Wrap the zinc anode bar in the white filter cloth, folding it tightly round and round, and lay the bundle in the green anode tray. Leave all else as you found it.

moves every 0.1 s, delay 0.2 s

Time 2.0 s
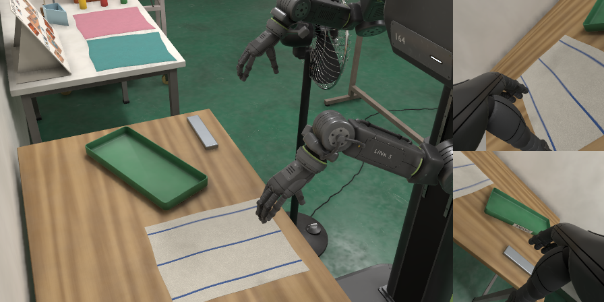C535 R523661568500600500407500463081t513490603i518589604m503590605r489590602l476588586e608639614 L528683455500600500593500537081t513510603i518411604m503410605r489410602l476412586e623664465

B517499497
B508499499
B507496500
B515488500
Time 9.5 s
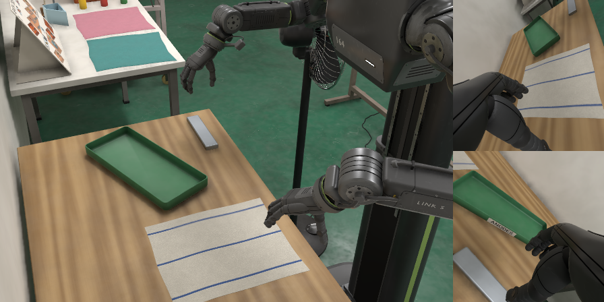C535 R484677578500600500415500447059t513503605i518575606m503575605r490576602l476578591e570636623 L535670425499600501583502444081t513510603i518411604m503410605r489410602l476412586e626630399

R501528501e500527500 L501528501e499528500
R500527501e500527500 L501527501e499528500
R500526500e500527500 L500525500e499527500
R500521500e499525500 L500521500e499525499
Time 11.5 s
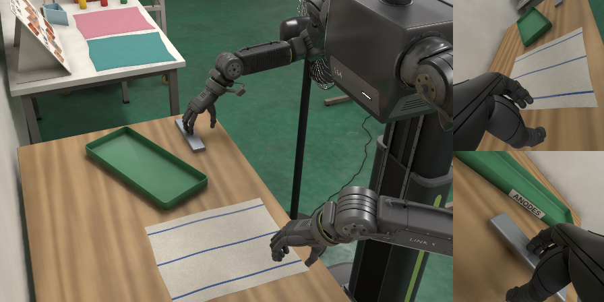C535 R483710576496600498415496448062t513503605i517577605m502579604r490576602l476578591e571660619 L536688424498600501583502444038t513484604i518434605m503433605r490434602l477431592e626649399

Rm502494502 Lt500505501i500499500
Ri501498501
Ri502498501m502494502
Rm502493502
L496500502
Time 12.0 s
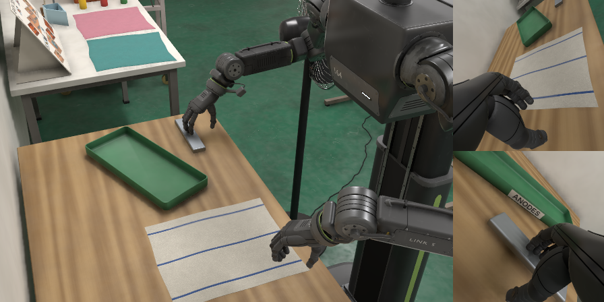C535 R483710576495600497415494448061t513503605i517576605m503578605r490576602l476578591e572660618 L535688424498600501583502444040t513487605i518435605m503434605r490434602l477432592e626649399

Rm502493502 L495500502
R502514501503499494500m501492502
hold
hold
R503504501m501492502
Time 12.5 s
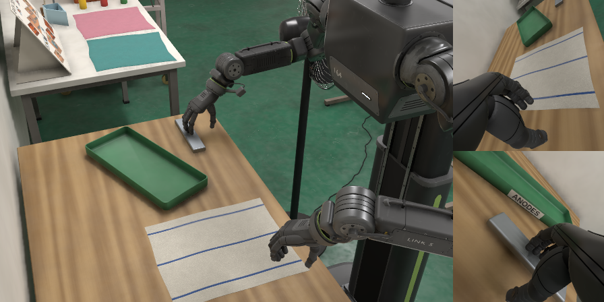C535 R483710576495600498415494448060t513503605i518575605m503577605r490576602l476578591e572660618 L535688425498600501583502444040t513487605i518435605m503434605r490434602l477432592e626649399

R501493500 L497499501
R493480497502499495500i501499500m502491502
R483471494501498496500i499500500m501492501
R477474491501497498500i499501499m500502499
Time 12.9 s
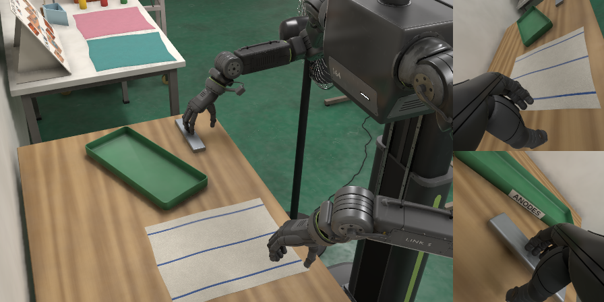C535 R483709576498600499415498447058t513503605i519575606m504573606r490576602l476578591e571660619 L534688425499600501583502444040t513487605i518435605m503434605r490434602l477432592e626649399

R476486491501497499500m499506499
R483496493m499506499
hold
hold
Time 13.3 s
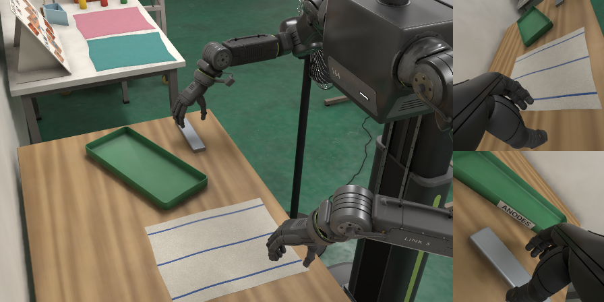C535 R476701573500600500417500445059t513503605i518575605m504574606r490576602l476578591e561658621 L534687425499600501583502444040t513487605i518435605m503434605r490434602l477432592e625649399

hold
hold
hold
R501508500499501500500
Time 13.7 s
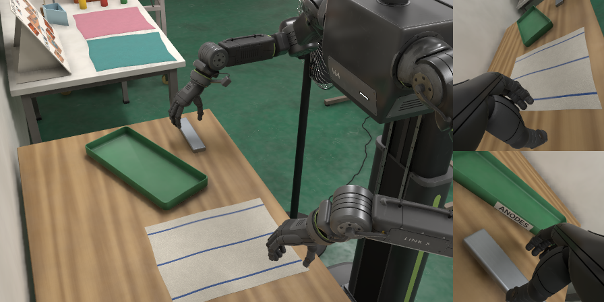C535 R474701573500600500417500444060t513503605i518575605m504575606r490576602l476578591e559658620 L534687425499600501583502444040t513487605i518435605m503434605r490434602l477432592e625649399

R502517500499503501500 L501500500
R502525501
R502527501500502501500
R502524500
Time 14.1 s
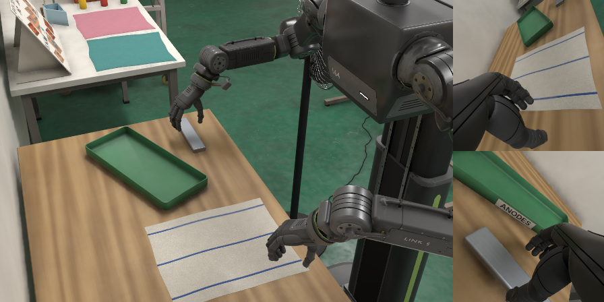C535 R474705573500600499416500446060t513503605i518575605m504576606r490576602l476578591e559659620 L534688425499600501583502444040t513487605i518435605m503434605r490434602l477432592e625649399

R501518500
hold
hold
R501502501m500501500
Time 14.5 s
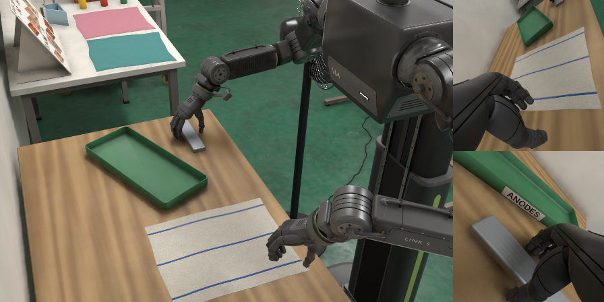C535 R475713573500600499415499447060t513503605i518575605m504575606r490576602l476578591e561662617 L534688425499600501583502444040t513487605i518435605m503434605r490434602l477432592e625649399

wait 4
L501500501
L503500500
Rm499501500
Rt500499499
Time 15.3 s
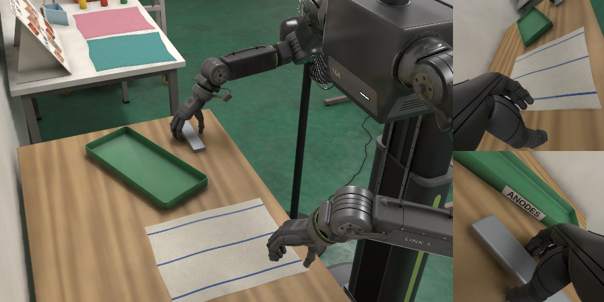C535 R474713572499600499415499447060t513503605i518575605m504575605r490576602l476578591e561662617 L534688425499600501583502444040t513487605i518435605m503434605r490434602l477432592e626649399

hold
Rm500501500
hold
Rt500502501i500498501m500500501
Rt500507501i500493501m500495501r500495500l501495501
R501500501i500494500
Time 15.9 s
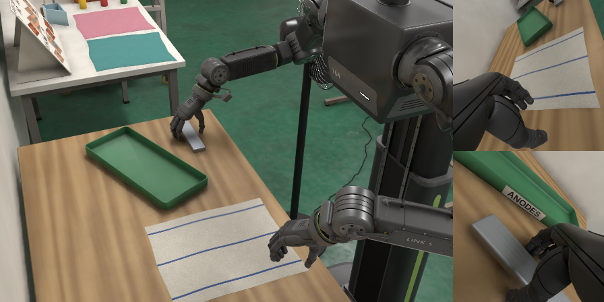C535 R474713572499600499415499447060t513503604i518575605m503575605r490576602l476578591e561662617 L535688425498600501583502444040t513487605i518435605m503434605r490434602l477432592e626649399

R500499501t500505500m500495500r500495500l500495500
R500499501t500504500i500496500m500495500r500495500l500495500
Rt500504500i500495500m500495500r500495500l500495500 L501499501
R501498500t500504500i500495500m500495500r500495500l500495500
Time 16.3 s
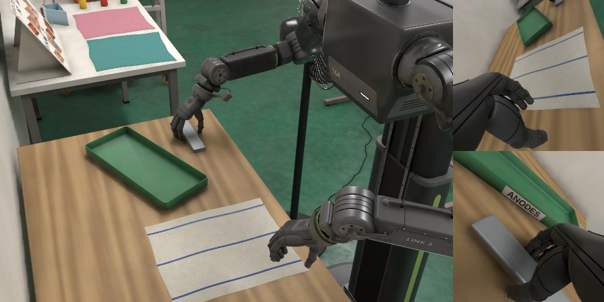C535 R474713573499600499415499447050t513508605i518569605m503571605r490571602l477571592e561662617 L535688425499600501583502444040t513487605i518435605m503434605r490434602l477432592e626649399

Rt500504500i500495500m500495500r500495500l500495500
Rt500504500i500499500m500495500r500495500l500495500
Rt500504500m500495500r500495500l500495500
Rt500504500m500495500r500495500l500495500
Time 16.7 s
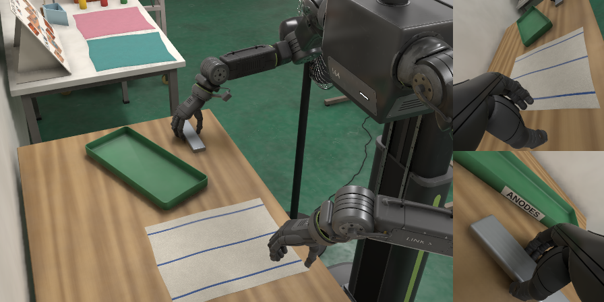C535 R474712573500600499415499447040t513512605i518565606m503565605r490564602l477565592e561662617 L535688425499600501583502444040t513487605i518435605m503434605r490434602l477432592e626649399

Rt500499500m500497500r500495500l500495500
Rt501513498i500492499m500496499r500498500l500499500
Rt502526493i499485497m500493497r500496499
Rt503535488i499481496m500491497r500495499
hold
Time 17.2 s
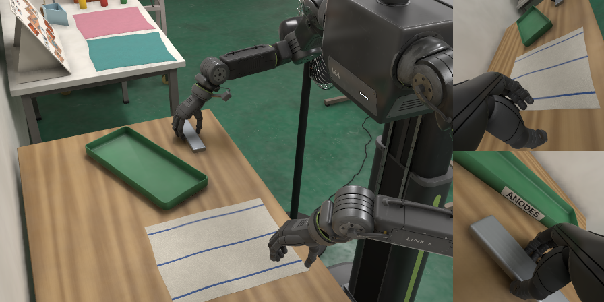C535 R474712572500600499415499447036t513514605i518564605m503562606r490560603l477559592e561662617 L535688425499600501583502444040t513487605i518435605m503434605r490434602l477432592e626649399

Rt503534488i500480495m501489497r501494498l500498500
Rt502533488
hold
Rr500495499
hold
R501497500
R501488500
R501475500
R502459496
